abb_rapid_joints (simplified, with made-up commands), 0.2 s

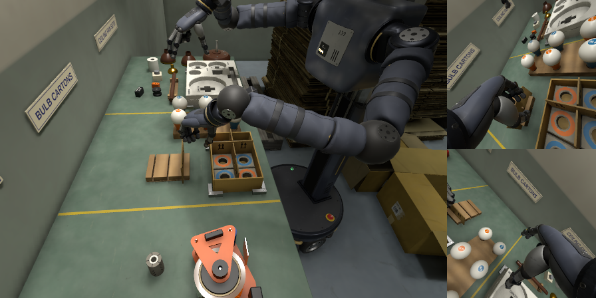R joints 76 35 -52 104 -128 101 -128, 581 -152 261, 0 0 -100, 100 0 0, 96, tips 15 -12 123, 23 106 124, 6 106 125, -10 41 66, -21 39 60. L joints 67 37 -61 79 88 -63 -29, 630 132 115, 4 -7 -100, -47 88 -8, 27, tips 15 -26 124, 21 -68 126, 4 -68 125, -12 -69 122, -27 -70 110. Torso joints 700. Camera 774 657 574, -28 -68 -67, -94 35 4
T_ROB_R: MoveAbsJ [76.5,34.6,-52.4,104.4,-128.1,101.4,-128.0], v10, fine, tool0;
T_ROB_R: g_MoveTo 96.0;
T_ROB_R: Set_thumb [15.1,-12.3,123.0];
T_ROB_R: Set_index [23.2,105.5,124.3];
T_ROB_R: Set_middle [6.1,106.3,125.3];
T_ROB_R: Set_ring [-9.8,40.5,66.1];
T_ROB_R: Set_little [-21.5,38.8,59.9];
T_ROB_L: MoveAbsJ [66.9,36.9,-60.8,79.3,88.0,-63.0,-29.1], v10, fine, tool0;
T_ROB_L: g_MoveTo 27.2;
T_ROB_L: Set_thumb [15.1,-25.7,124.1];
T_ROB_L: Set_index [21.5,-68.0,125.9];
T_ROB_L: Set_middle [3.9,-67.9,125.1];
T_ROB_L: Set_ring [-12.2,-68.6,122.0];
T_ROB_L: Set_little [-27.4,-70.4,109.6];
Set_torso [699.8];

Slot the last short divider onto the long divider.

T_ROB_R: Set_thumb [14.9,-12.0,123.1];
T_ROB_R: Set_index [22.6,105.6,124.3];
T_ROB_R: Set_middle [5.4,106.3,125.3];
T_ROB_R: Set_ring [-9.8,40.7,66.1];
T_ROB_R: Set_little [-21.3,38.8,59.8];
T_ROB_L: MoveAbsJ [68.2,36.7,-63.3,80.5,77.6,-58.4,-10.7], v150, fine, tool0;
T_ROB_L: g_MoveTo 27.0;
T_ROB_L: Set_thumb [15.1,-25.8,124.1];
T_ROB_L: Set_index [21.4,-68.0,125.9];
T_ROB_L: Set_middle [4.0,-67.9,125.1];
T_ROB_L: Set_little [-27.4,-70.6,109.6];
